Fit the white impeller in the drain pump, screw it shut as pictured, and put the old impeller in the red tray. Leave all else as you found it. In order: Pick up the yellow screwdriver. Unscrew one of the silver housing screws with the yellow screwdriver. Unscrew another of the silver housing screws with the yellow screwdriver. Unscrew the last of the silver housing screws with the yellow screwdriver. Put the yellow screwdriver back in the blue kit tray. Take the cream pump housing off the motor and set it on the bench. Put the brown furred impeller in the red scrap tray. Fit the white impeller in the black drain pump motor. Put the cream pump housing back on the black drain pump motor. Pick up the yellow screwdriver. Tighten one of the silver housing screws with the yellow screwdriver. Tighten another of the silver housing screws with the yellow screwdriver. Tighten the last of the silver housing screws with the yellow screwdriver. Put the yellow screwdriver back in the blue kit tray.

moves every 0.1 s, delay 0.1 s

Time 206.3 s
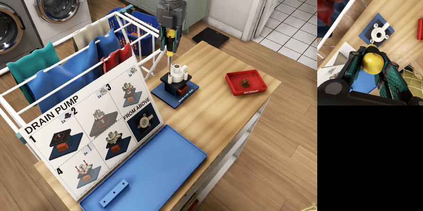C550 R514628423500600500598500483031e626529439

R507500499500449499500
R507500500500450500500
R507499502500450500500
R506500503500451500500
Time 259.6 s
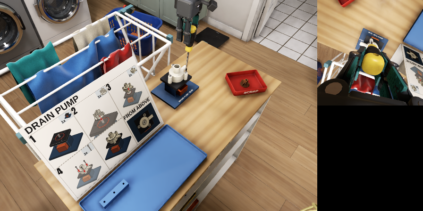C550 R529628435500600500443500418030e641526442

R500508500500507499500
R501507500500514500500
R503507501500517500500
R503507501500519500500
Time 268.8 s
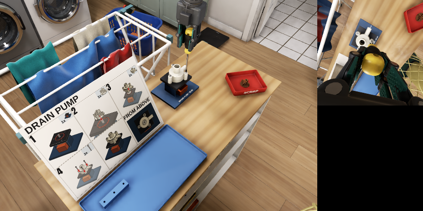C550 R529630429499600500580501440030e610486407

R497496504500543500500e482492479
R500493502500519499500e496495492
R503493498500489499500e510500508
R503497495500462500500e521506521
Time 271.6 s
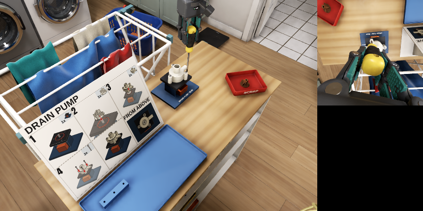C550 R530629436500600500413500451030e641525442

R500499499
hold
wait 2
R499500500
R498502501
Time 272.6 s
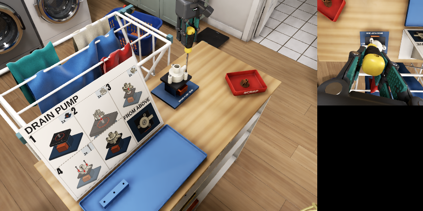C550 R529630437500600500414500449030e640527442

R505504500500526500500
R507504499500538500500
R508504497500545500500
R508504496499549500500e500487495
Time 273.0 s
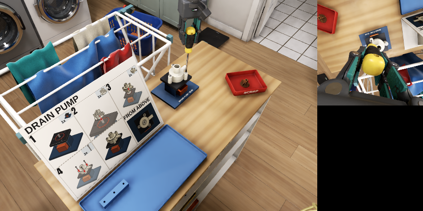C550 R531630437500600501401500485030e641524441

R507504495499550500500
R506504494499550499500
R505504493498550499500e493484492
R505504493498550500500e490479489
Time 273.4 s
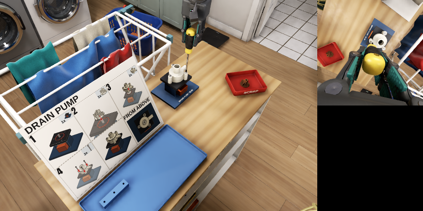C550 R534630436500600502417499556030e641518439

R504504492498551500500e489480488
R502503492498552499500
R501503491498552499500
R500503491498552499500
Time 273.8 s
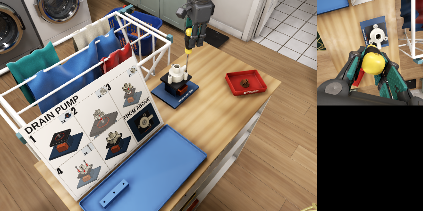C550 R535631433499600501480499598030e637508434

R499503491498552499500
R497503492497553499500e479482483
R495503492497554499500
R494503493498556500500
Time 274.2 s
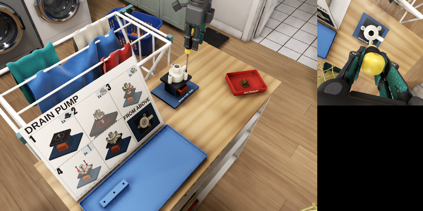C550 R535631430499600501556499583030e630499426

R493503494498557500500
R493503496498557500500e473485477
R492503498498558500500e471485474
R492503500498558501500e471487474
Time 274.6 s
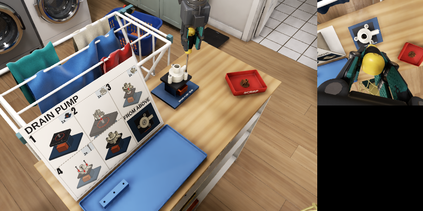C550 R532631428500600501599500511030e618490415

R493503502499558501500e471489473
R494502504499558500500e472490472
R495499505499557500500e473491471
R497496504500542499500e482493479
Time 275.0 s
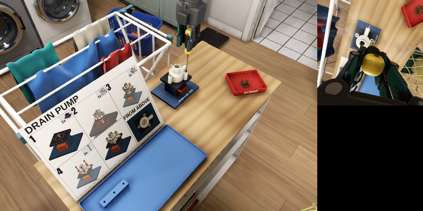C550 R528631430499600500572501431030e606484403

R500493501500519499500e495496492
R502493498500490499500e509500507
R504496495500462500500e521505521
R505500495500447500500
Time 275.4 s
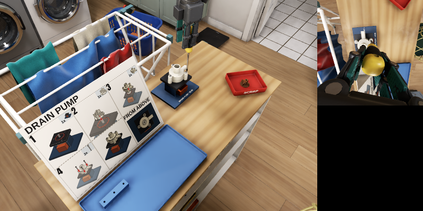C550 R528629430500600500549500413030e604482400

R505501495500443500500
R506500496499444500500
R508499497499444500500e529516529
R508499499500444500500e528517526
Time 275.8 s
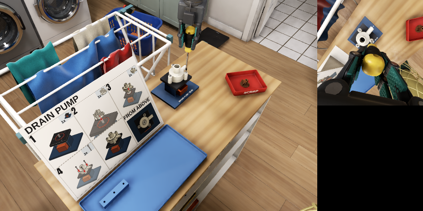C550 R530629428500600500598500479030e616488413

R508500501500443500500e528520527
R507501503500444500500
R506500504500445500500
R506500505500446500500
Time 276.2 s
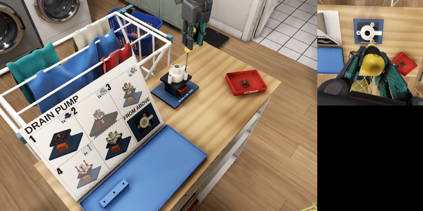C550 R534629429500600500579500561030e628496424

R504500506500447500500
R503500506500448500500
R501500507500448500500e512518512
R500500507500449500500
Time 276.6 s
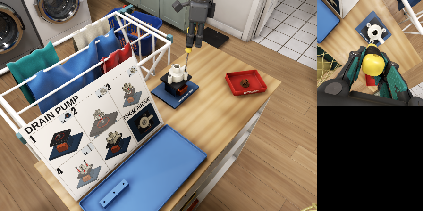C550 R536629432500600500509500600030e638506433

R498500506500449500500
R497500506500450500500
R495500506500451500500
R494500505500451500500
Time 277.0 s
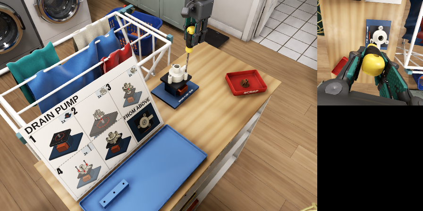C550 R535629435500600500436500577030e642514438

R493500503501450500500
R493499502500450500500
R493499501500451500500
R492500499500449500500
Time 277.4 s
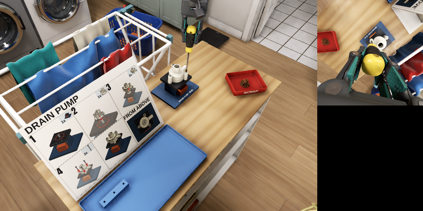C550 R532629437500600500401500511030e642521440

R492500498500452500500
R495500498500471500500
R498499498501490500500
hold
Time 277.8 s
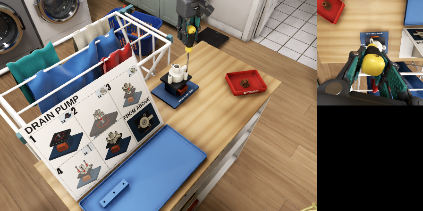C550 R529629437500600500413500450030e641526442

R500499499500500500500
hold
R500500500
R500501500
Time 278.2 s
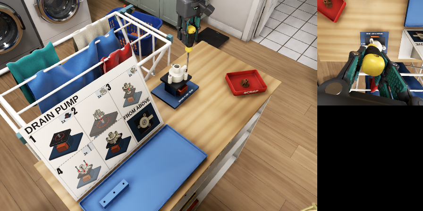C550 R529629436500600500414500449030e641526442

R499502501
R499505500
R499508499
R501506500500506500500
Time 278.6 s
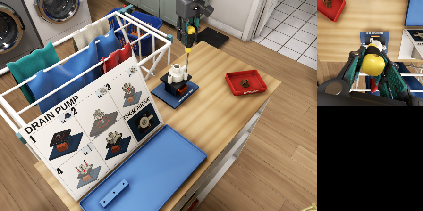C550 R529630437500600500414500449030e640526442

R503504500500515501500
R505504500500527501500
R507504499499538500500
R507504498499546500500e501489496
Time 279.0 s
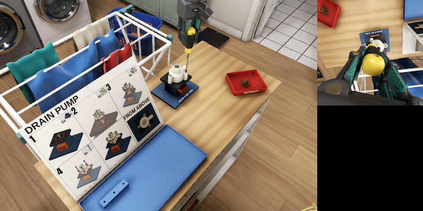C550 R530631437500600501405500469030e641525442

R508504497499549500500e500487495
R507504495499550500500e499487495
R506504494499550500500
R505504493499550500500e493483492
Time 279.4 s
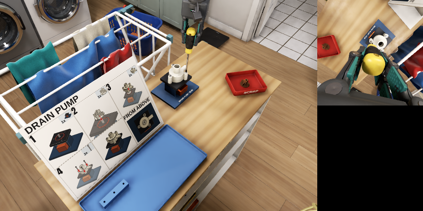C550 R534631436499600501408499540030e641519440

R504504493498550500500e489479488
R503503493498550499500
R502503492498551499500
R501503492498552499500
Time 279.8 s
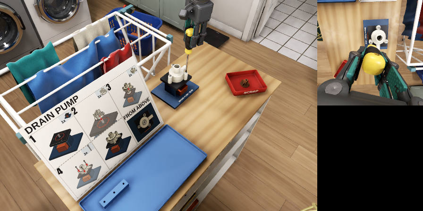C550 R535631434499600501461499592030e638510435

R500503491498553499500
R499503491498553499500e481481484
R497503491498553499500e478480482
R495503492498554499500e476482481
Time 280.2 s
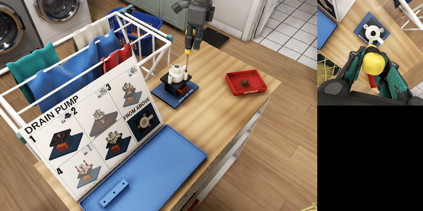C550 R535631431499600501539499592030e632501428

R494503493498555500500e475483479
R493503495498556500500e475484478
R493503496498557500500e473485476
R492503498498558501500e472486475
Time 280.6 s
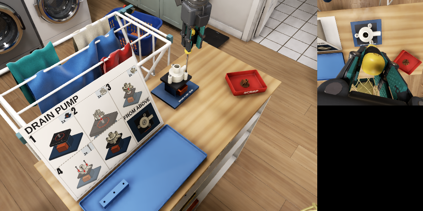C550 R533631429500600502594500533030e621492418

R492503500498558501500e471488474
R493503502499558500500
R494502504499558500500
R495500505499557500500
